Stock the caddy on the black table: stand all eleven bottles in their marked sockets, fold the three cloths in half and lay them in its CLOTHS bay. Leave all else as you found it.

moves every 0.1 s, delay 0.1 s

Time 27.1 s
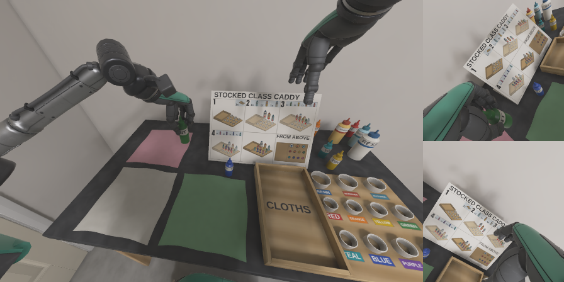C542 R548531326501600500519500598096t515488623i521606624m504606625r487607622l472604602e610518259 L478564333500600500441500419025t515474625i521435625m504435625r488440622l472438609e392548281 E512534

L502499492t500493498i500504499
Lt500492498
L500499500i500505499m501503499
Lt501491498i500506499
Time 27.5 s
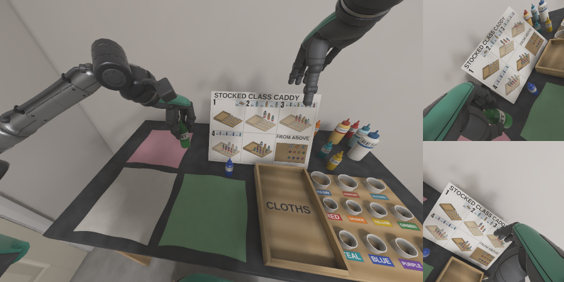C542 R548531326501600500519500598096t515488623i521606624m504606625r487607622l472604602e610518259 L479563329500600500441500419024t515474624i521435625m504435625r488440622l472438609e391547280 E512534

Lt501490498m501504499 E498500
Lm500504499 E486500
E462500
Li499506498 E431500
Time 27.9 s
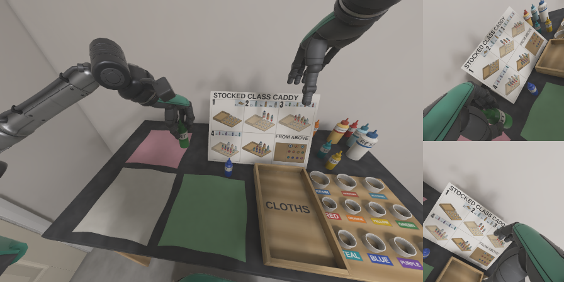C542 R547531326501600500518500598096t515488623i521606624m504606625r487607622l472604602e609518260 L477563329500600500442500418024t515473624i521435626m504435625r488440622l472438609e390547279 E511534

E400500
E374500
E354500
E343500
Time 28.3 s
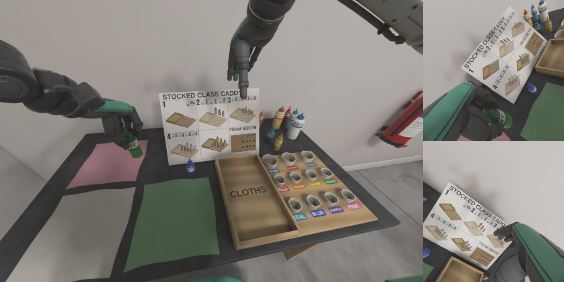C542 R508531336501600500482500598096t515488623i521606624m504606625r487607622l472604602e590518296 L442563313500600500475500403024t515474624i521435625m504435625r488440622l472438609e378547236 E490534

E340500
E347500
E363500
E387500
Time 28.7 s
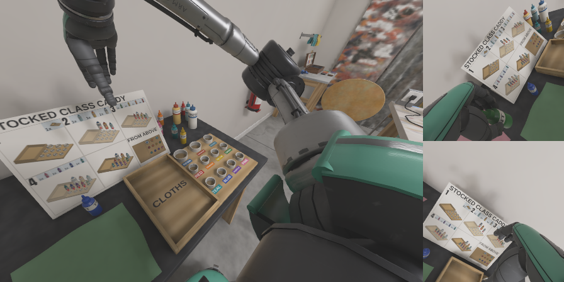C539 R437532316500600501424500565096t515488623i521606624m504606625r487607622l472604602e526519336 L400564257500600500541500409024t515474624i521435625m504435625r488440622l472438609e399548156 E451534

E418500
E451500
hold
hold
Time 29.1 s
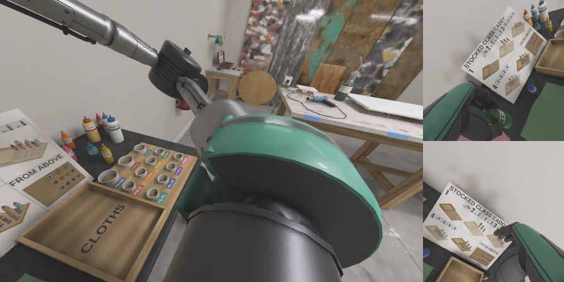C537 R406533282500600501404500529096t515488623i521606624m504606625r487607622l472604602e479520336 L396565213500600500574500433024t515474624i521435625m504435625r488440622l472438609e436549121 E427534

hold
hold
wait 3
Lt500492498i500505499 B499497500
Lt500493499 B498493500
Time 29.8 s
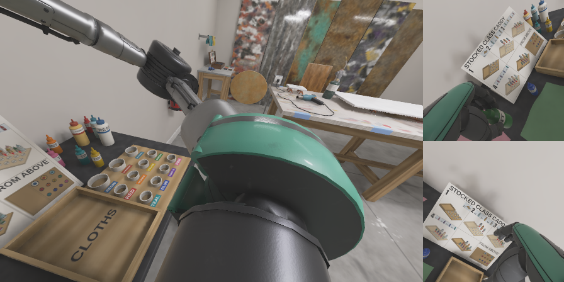C537 R405533279500600501403500526096t515488623i521606624m504606625r487607622l472604602e476520336 L396565210500600500576500435024t515474624i521435625m504435625r488440622l472438609e439549119 E425534

Lt500494499i500504499m500503499 B497488500
B497484500
Lt500495499i500503499m500502499 B496479500
Lt500496499 B494474500
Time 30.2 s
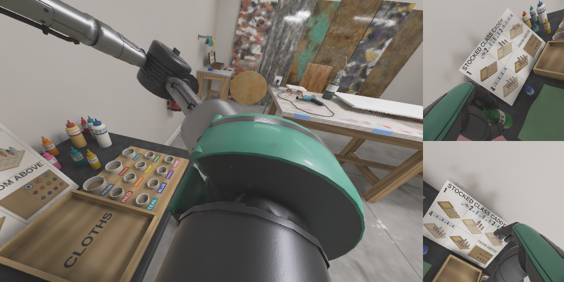C536 R405533279500600501403500526096t515488623i521606624m504606625r487607622l472604602e476520336 L396565210500600500576500435024t515474625i521435626m504435625r488440622l472438609e439549119 E425534

B493470500
B493467500
Lt501493498 B492463500
Lt501490498i499504499 B490459500
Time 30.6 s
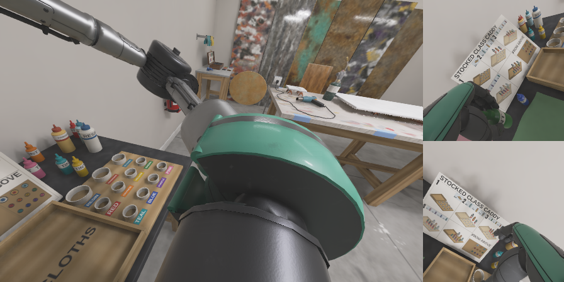C536 R405533279500600501403500526096t515488623i521606624m504606625r487607622l472604602e476520336 L396565210500600500576500435025t515475624i521436625m504435625r488440622l472438609e439549119 E425534

Lt501490498i499505499m500503499 B490455500
Lt501488498i500506499 B490452500
Lt501489498m501504499 B489450500
Lt500491498 B488448500
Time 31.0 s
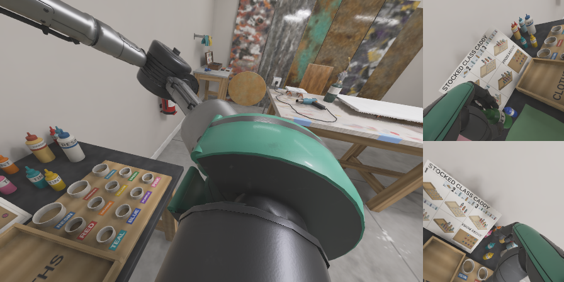C536 R405533279500600501403500526096t515488623i521606624m504606625r487607622l472604602e476520336 L396565210500600500576500435023t515473624i521435626m504435625r488440622l472438609e439549119 E425534

Lt500494499i499505499m500503499 B488445500
Lt500496499i499504499 B487443500
Lt500497499i499503499m500502499 B487443500
Lt500498499 B487442500
